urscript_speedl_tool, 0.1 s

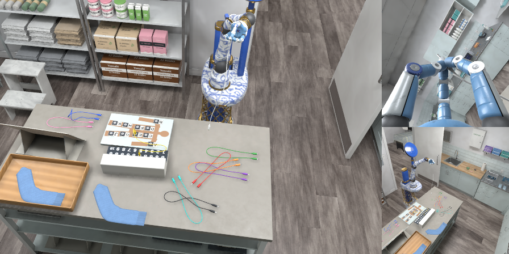R 206 969 1374, -44 -16 -88, -7 99 -15, 1, tips 0 -5 142, 10 1 144, -9 1 144. Base. Camera 1796, 1 76 65, 100 -1 0

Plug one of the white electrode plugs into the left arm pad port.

speedl(in_tool([0.000, 0.000, 0.000, 0.00, 0.00, 0.00]), a=5)
rq_move(226)
set_thumb([0.000, 0.000, 0.000])
set_index([0.000, 0.000, 0.000])
set_middle([0.000, 0.000, 0.000])
set_base([0.023, -0.225, 0.00])
